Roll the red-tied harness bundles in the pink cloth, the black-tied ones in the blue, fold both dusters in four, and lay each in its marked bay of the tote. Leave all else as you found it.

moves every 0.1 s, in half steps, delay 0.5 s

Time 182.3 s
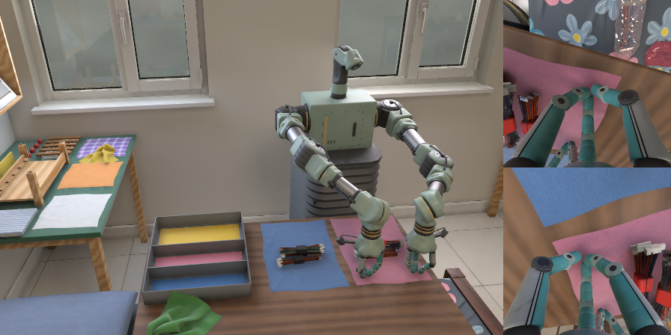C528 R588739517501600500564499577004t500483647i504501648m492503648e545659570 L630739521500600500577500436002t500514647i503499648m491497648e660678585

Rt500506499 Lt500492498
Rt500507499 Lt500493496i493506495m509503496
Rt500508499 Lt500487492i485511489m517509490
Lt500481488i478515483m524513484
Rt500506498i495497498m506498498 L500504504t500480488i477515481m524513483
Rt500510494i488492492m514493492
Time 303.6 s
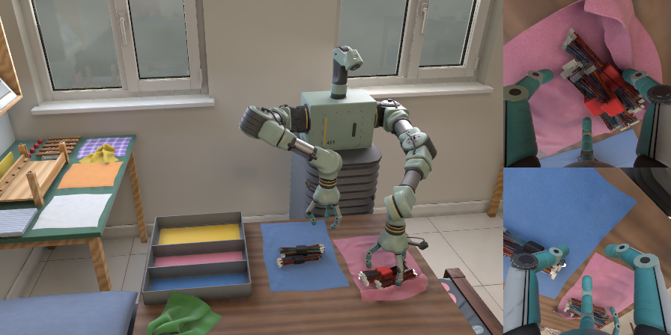C528 R561722566500600500599500515061t500461646i534519646m467519646e501631581 L608738520501600496512496401115t500567647i556468647m445468647e641658581

L497498518t500496500i497502500m503502500
L497498521t500496500i497502500m503502500
L499496520t500496500i497502500m503502500
L499496520t500498499i502499499m497498499
L499496517i503498499
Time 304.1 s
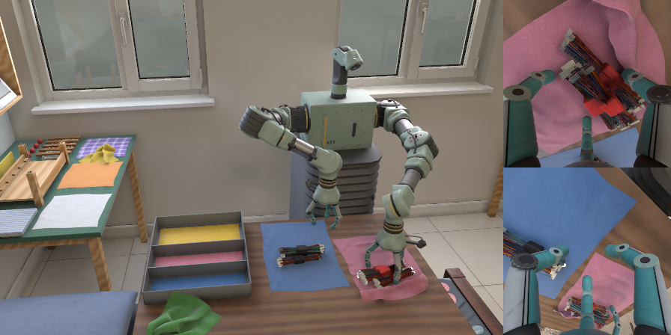C528 R561722566500600500599500515061t500461646i534519646m467519646e501631581 L607738522501600496513496401106t500564647i552470647m449470647e643657581

L499498517
Lt500499500
hold
hold
hold
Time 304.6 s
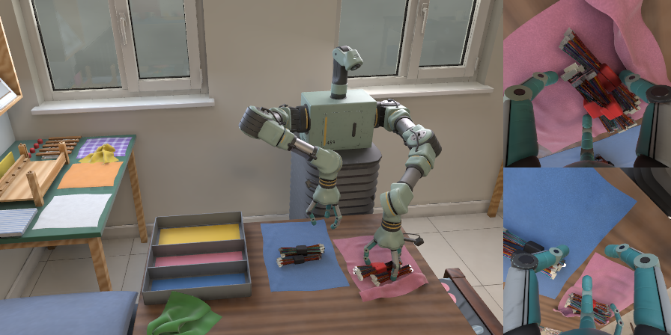C528 R561722566500600500599500515061t500461646i534519646m467519646e501631581 L606738525501600496512496401102t500560646i551471647m450471647e645655581

L502492503t500501500i502499500m498499500
L502484503
L501474502t500502500
L501468502
L501464502
L500462500501500502500
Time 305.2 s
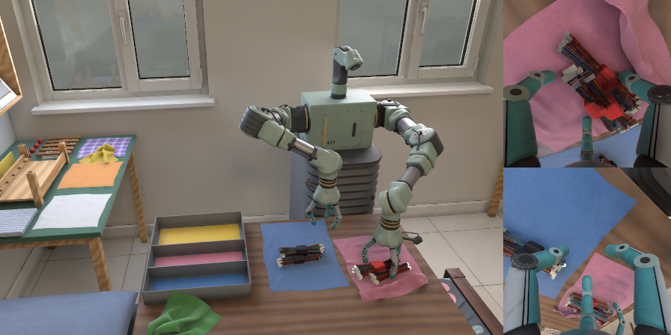C528 R561722566500600500599500515061t500461646i534519646m467519646e501631581 L606738526501600496512496401104t500560646i552470646m448470646e646654581

L493462497503500501500
L487464494506500501500
L480470494507500500500
L480474494
hold
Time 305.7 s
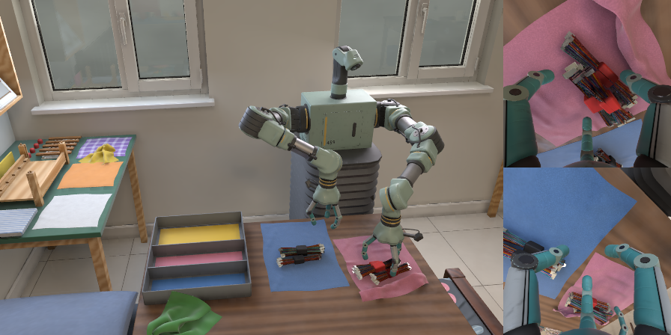C528 R561722566500600500599500515061t500461646i534519646m467519646e501631581 L606734526501600496512496401108t500562646i554469646m446469646e646651582

L493490500
hold
hold
hold
L499498503500496500500t500494500i496502500m504502500
